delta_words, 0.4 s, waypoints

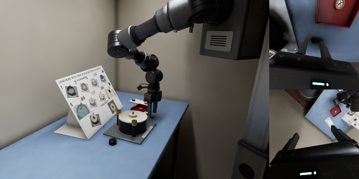R 290 -9 1198, 0 100 0, -88 0 -48, 110. L 110 441 1014, 0 100 0, 64 0 77, 40. Base. Camera 479, 1 29 96, 100 -2 0

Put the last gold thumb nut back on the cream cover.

R right 0 L down 22 tipaway 0 B500500499
